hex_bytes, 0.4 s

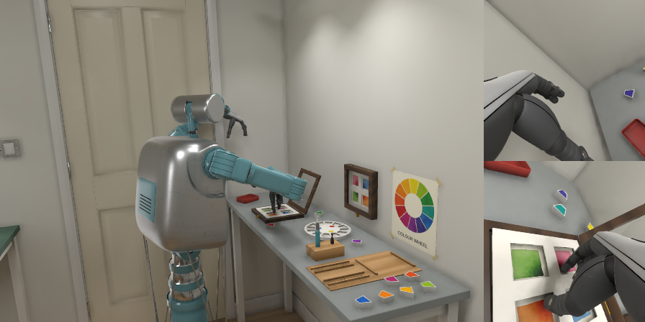R 142 591 1831, 0 100 0, 47 0 88, 27, tips 15 18 125, 15 76 126, 6 44 74. L -41 249 2135, 0 100 0, -82 0 -57, 96, tips 15 12 123, 21 -106 124, 4 -106 125. Base. Camera 622, -1 18 98, 100 5 0

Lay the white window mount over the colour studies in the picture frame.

7F87FD808800800800CD27FD8478008007BA800800800800800800800800800800000800800800800800800800800800800800800
